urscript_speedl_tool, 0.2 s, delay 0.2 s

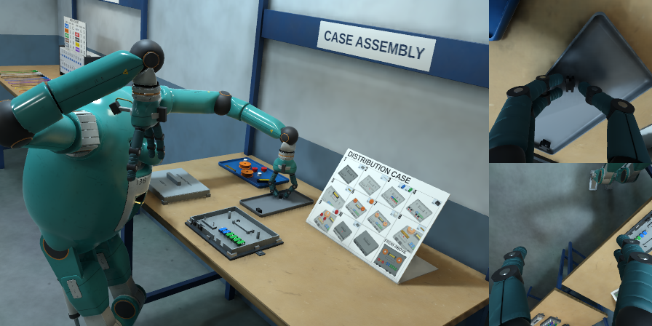R -186 399 1033, 1 100 0, 19 0 98, 126, tips 0 -75 146, 12 74 147, -12 74 147. L 217 754 1756, 0 100 1, 97 0 -25, 22, tips 0 20 146, 12 -19 146, -12 -19 147. Base. Camera 780, 3 34 94, 100 -9 0

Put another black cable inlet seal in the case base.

speedl(in_tool([0.000, 0.000, 0.000, 0.00, 0.00, 0.00]), a=5) # right
rq_move(0) # right
set_thumb([0.000, 0.000, 0.000]) # right
set_index([0.000, 0.000, 0.000]) # right
set_middle([0.000, 0.000, 0.000]) # right
speedl(in_tool([-0.001, 0.002, 0.005, 0.00, 0.00, 0.00]), a=5) # left
rq_move(222) # left
set_thumb([0.000, -0.028, 0.000]) # left
set_index([0.000, 0.019, 0.001]) # left
set_middle([0.000, 0.021, 0.000]) # left
set_base([0.000, 0.000, 0.00])
